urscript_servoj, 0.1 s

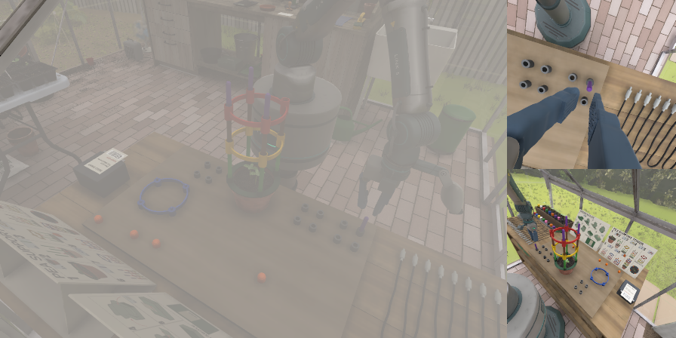R joints -63 39 106 0 35 50, 275 473 956, 0 -1 -100, -22 97 -1, 21. Torso joints 276. Base. Camera 885 570 1533, -57 -49 -66, -68 73 4
servoj([-1.0951, 0.6819, 1.8578, -0.0032, 0.6083, 0.8714])
rq_move(194)
set_torso([0.276])
set_base([0.000, 0.000, 0.0000])

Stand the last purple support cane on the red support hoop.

servoj([-1.0954, 0.7178, 1.8636, -0.0038, 0.5626, 0.8721])
set_base([0.000, 0.000, 0.0001])
